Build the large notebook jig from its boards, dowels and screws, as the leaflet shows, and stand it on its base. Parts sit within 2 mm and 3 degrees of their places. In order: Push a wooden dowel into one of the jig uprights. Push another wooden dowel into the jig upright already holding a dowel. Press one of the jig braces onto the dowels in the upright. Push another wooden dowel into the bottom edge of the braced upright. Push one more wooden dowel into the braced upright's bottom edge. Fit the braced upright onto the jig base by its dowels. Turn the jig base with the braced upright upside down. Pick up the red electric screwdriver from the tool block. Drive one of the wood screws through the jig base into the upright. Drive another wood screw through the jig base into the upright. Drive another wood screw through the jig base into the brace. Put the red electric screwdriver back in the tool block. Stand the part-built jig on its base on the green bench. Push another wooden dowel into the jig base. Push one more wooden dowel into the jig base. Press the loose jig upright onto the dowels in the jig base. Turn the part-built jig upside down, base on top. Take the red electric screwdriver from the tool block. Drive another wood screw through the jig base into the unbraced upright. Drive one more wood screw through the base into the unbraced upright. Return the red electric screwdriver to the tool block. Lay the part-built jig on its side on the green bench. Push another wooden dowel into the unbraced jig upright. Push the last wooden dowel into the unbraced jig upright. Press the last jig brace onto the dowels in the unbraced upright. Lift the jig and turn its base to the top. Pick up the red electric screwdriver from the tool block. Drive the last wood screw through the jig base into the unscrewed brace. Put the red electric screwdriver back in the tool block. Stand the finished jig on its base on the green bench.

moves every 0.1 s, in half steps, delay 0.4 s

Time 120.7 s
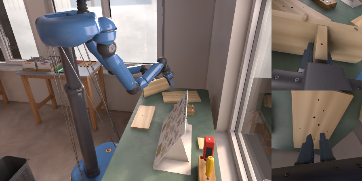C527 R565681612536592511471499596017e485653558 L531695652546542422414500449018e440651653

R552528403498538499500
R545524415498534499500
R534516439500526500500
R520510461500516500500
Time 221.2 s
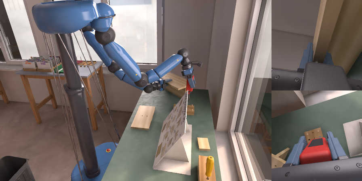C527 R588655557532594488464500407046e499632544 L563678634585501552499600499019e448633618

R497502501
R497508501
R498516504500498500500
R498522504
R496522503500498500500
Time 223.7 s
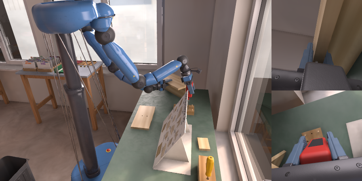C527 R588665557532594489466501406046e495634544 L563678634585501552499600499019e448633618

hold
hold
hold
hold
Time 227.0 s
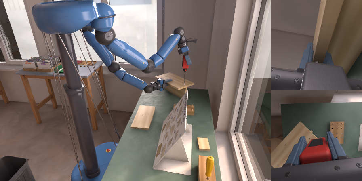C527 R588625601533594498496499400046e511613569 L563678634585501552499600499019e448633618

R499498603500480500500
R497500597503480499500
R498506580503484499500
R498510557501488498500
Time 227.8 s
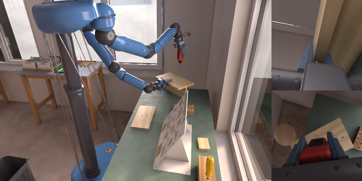C527 R587626644533594508525500403046e512595588 L563678634585501552499600499019e448633618

hold
R498498499
hold
hold
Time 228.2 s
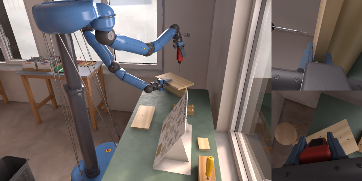C527 R587628647533594509527500404046e512594588 L563678634585501552499600499019e448633618

R498498499
R498502499500498500500
R499504497
R499506497
R498508499502500501500
R497508501
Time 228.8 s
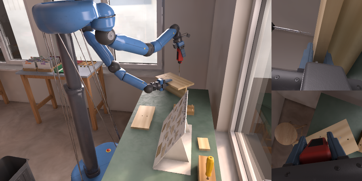C527 R587629646533594509528500404046e512595588 L563678634585501552499600499019e448633618

R498508499
R498508499
R498508499
R497506501
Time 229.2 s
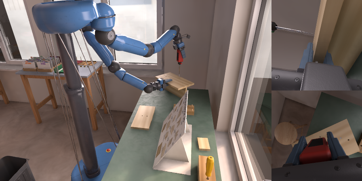C527 R587631646532594510528501404046e512596587 L563678634585501552499600499019e448633618

R497506501
R498506499
R498508499
R498508499
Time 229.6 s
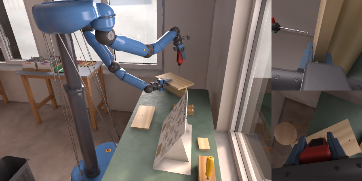C527 R587633646532594510528501404046e511597587 L563678634585501552499600499019e448633618

R497508501
R497506501
R498506499
R498496499 L500496500496500498500
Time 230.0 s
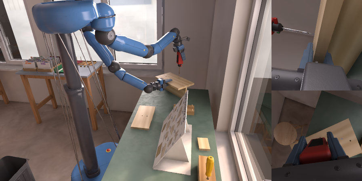C527 R587636646532594510528501404046e511597587 L563678634585501552499600499019e448633618

hold
hold
hold
hold
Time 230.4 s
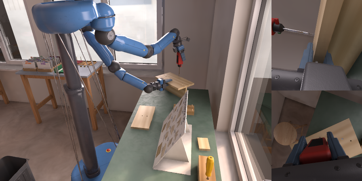C527 R587636646532594510528501404046e511597587 L563678634585502552499600499019e448633618

hold
R498498499
R498504499
R498510499
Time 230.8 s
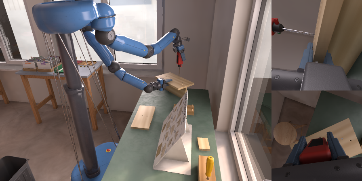C527 R587636646532594510528501404046e511597587 L563678634585502552499600499019e448634618

R498514499
R496522498
R496526498
R496528498
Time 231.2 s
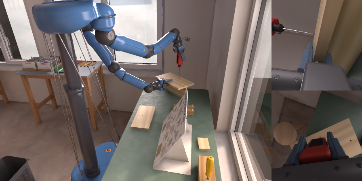C527 R587636646533594510528501404046e511597587 L563678634585502552499600498019e448633618

R496530498 L496498498
R497532496
hold
R496532498
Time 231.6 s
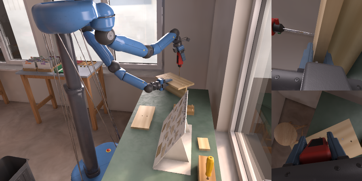C527 R587636646533594511528501404046e511597587 L564678634585502552498600498019e448633618

R496532498
R496532498
hold
R496532498
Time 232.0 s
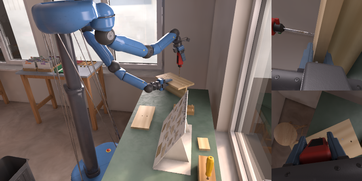C527 R587636646533594511529501404046e511597587 L564678634585502552498600498019e448633618

hold
R496532498
hold
R496532498
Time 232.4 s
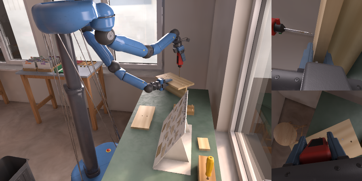C527 R587637646533594511529501404046e511597587 L564678634585502552498600498019e448633618

hold
hold
R496532498
hold
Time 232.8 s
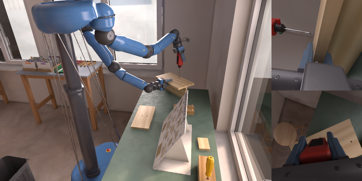C527 R587637646533594511529500404046e511597587 L564678634585502552498600498019e448633618

R496532498
hold
R496532498
R496532498
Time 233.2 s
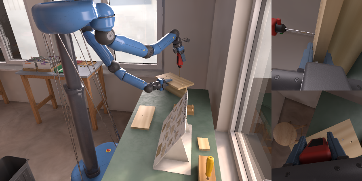C527 R587638646533594510529500404046e511597587 L564678634585502552498600498019e448633618

R496532498
R496532498
R496534498
hold
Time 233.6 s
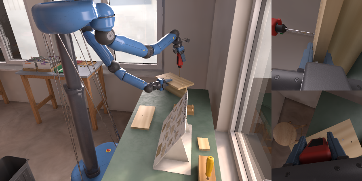C527 R587638647533594510529500404046e511598587 L564678634585502552498600498019e448633618

hold
hold
R497534496
hold
